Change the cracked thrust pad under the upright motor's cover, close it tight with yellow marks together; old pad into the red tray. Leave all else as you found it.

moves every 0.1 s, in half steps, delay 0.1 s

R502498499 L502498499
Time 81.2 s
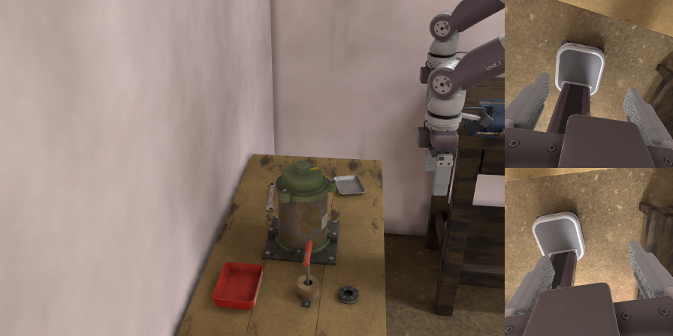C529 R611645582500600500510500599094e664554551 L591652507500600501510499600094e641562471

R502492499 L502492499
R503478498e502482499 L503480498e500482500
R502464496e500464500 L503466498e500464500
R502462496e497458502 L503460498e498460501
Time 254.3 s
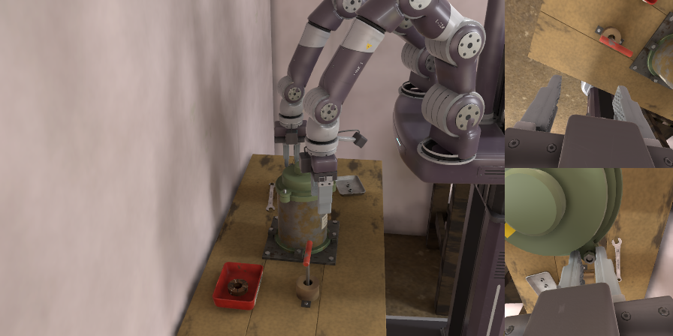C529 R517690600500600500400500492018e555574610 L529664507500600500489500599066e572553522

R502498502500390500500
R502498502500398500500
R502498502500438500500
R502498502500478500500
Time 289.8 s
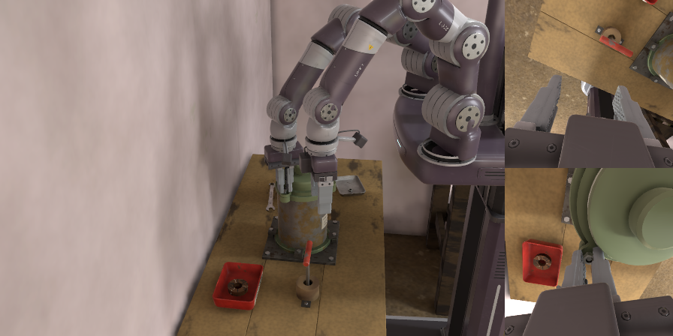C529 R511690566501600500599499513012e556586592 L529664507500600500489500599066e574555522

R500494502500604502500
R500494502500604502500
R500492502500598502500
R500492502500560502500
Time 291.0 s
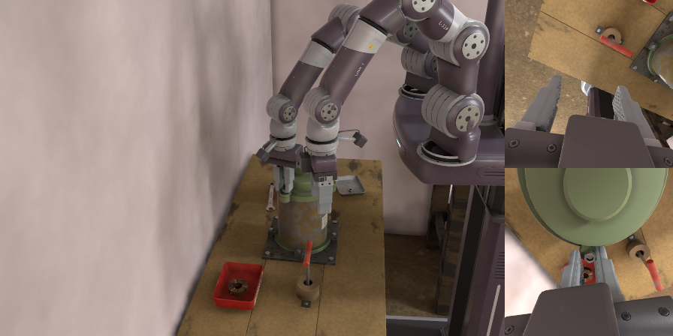C529 R511689566500600500593500462018e556586592 L529664507500600500489500599066e574555522

R502500502500390500500
R504500502500390500500
R504498502498390500500
R502498502498390498500
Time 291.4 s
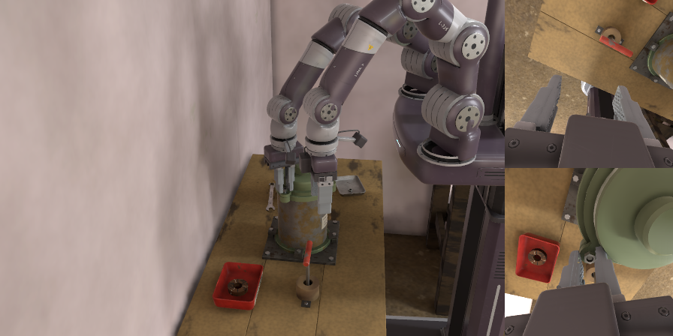C529 R511690566500600500590500543018e556586592 L529664507500600500489500599066e574555522

R502498502500390498500
R502500502500392500500
R502498502500390500500
R502498502500390500500
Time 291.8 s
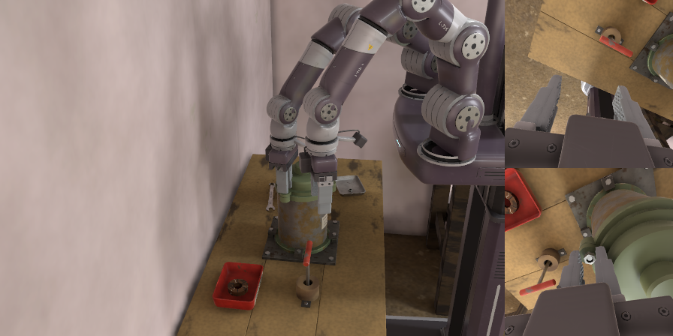C529 R511690566500600500528500596018e556586592 L529664507500600500489500599066e574555522

R502498502500390500500
R502498502500392500500
R502498502500390500500
R502500502500390498500
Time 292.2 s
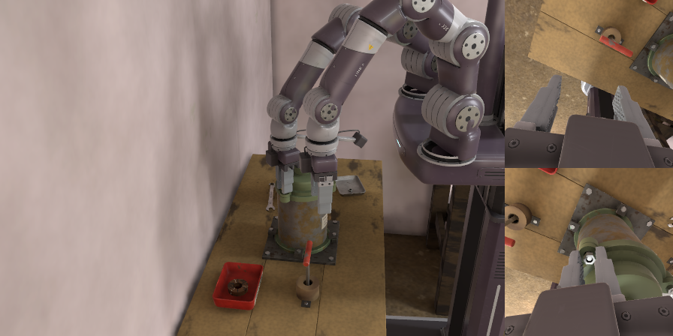C529 R511690566500600500447500585018e556586592 L529664507500600500489500599066e574555522

R502500502500392498500
R502498502498392500500
R502498502498392500500
R504498504500392500500
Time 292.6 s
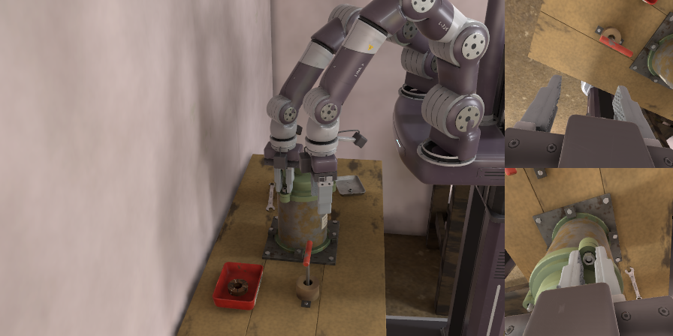C529 R511690566500600500402500517018e556586592 L529664507500600500489500599066e574555522

R504498502500390500500
R502500502500392500500
R502500502500390500500
R502498502500390500500
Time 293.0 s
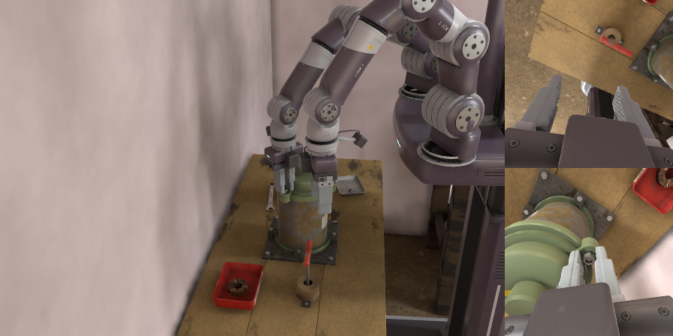C529 R511690566500600500421500439018e556586592 L529664507500600500489500599066e574555522

R502498502498398500500
R502498502498438500500
R502498502500480500500
hold
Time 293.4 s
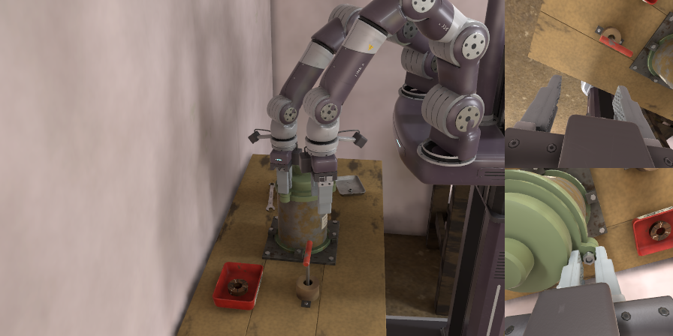C529 R511690566500600500469500405018e556586592 L529664507500600500489500599066e574555522

hold
R502498502500524500482
R502498502500550500500
R502498502500574502500
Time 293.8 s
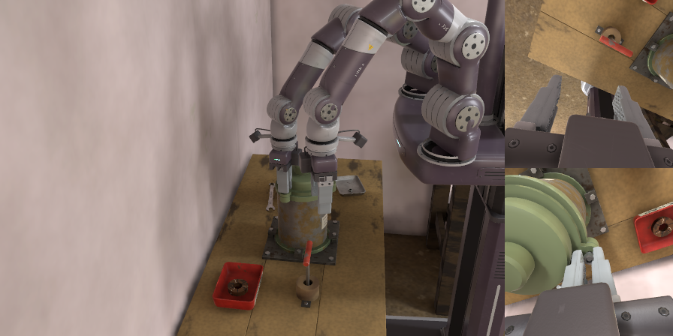C529 R511690566500600500458500409013e556586592 L529664507500600500489500599066e574555522

R502498502500592502500
R502498502500600500500
R502498502500602500500
R502498502500600500500
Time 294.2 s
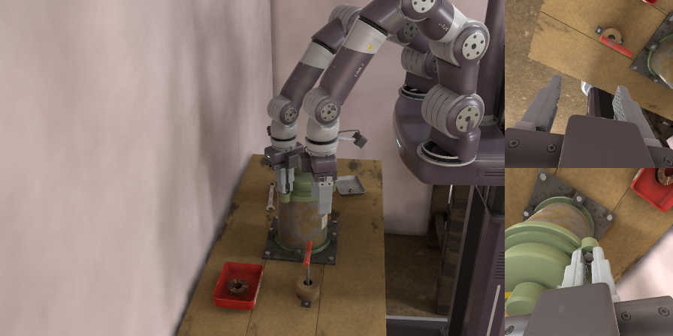C529 R511690566500600500409500458012e556586592 L529664507500600500489500599066e574555522

R502498502500600500500
R502498502500602500500
R502498502500600500500
R502498502500600500500
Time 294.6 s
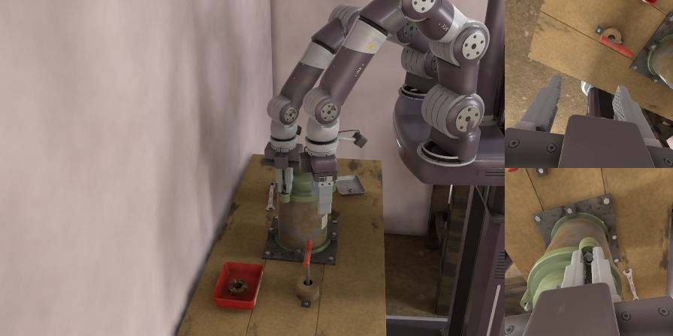C529 R511690566500600500406500533012e556586592 L529664507500600500489500599066e574555522

R502498502500602500500
R504498502500602500500
R504498502500600500500
R504498502500600500500
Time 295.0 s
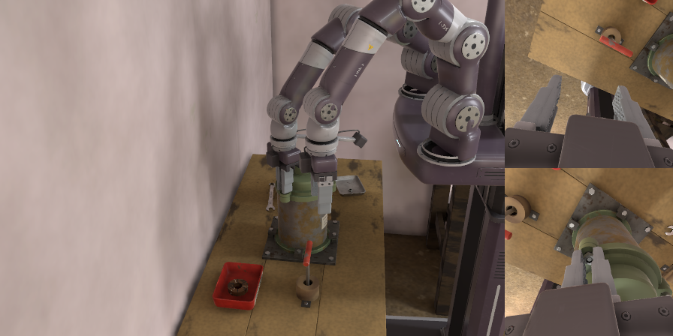C529 R511690566500600500456500590012e556586592 L529664507500600500489500599066e574555522

R504498502500600500500
R504498502500602500500
R504498502500600500500
R504498502502600500500
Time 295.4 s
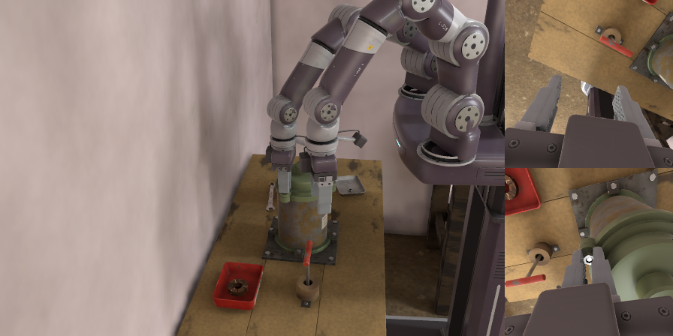C529 R511690566500600500531500595012e556586592 L529664507500600500489500599066e574555522

R504498502502600500500
R504498502500600500500
R504498502500600500500
R504498502500602500500
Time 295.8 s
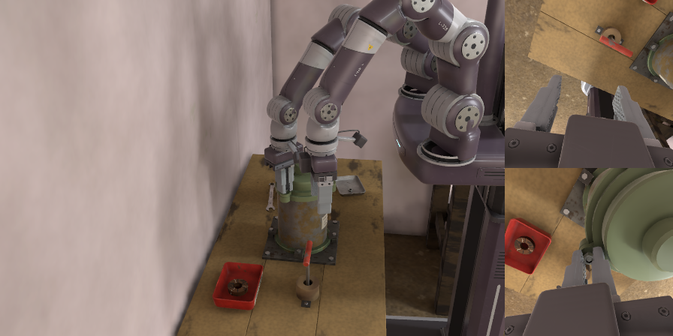C529 R511690566500600500588500547012e556586592 L529664507500600500489500599066e574555522

R504498502500600502500
R504498502500600502500
R504498502500602500500
R504498502500602500500
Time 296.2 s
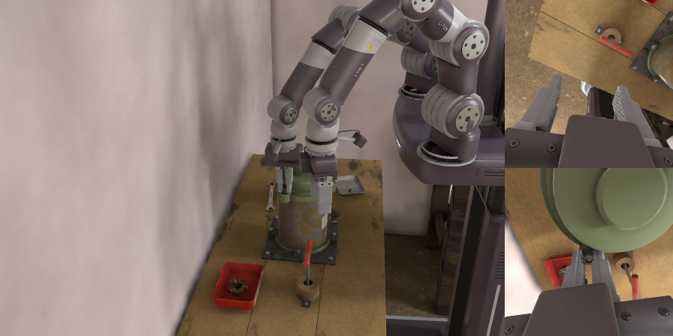C529 R511690566500600500596500471012e556586592 L529664507500600500489500599066e574555522

R504498502500592500500
R504498502500558500500
hold
hold
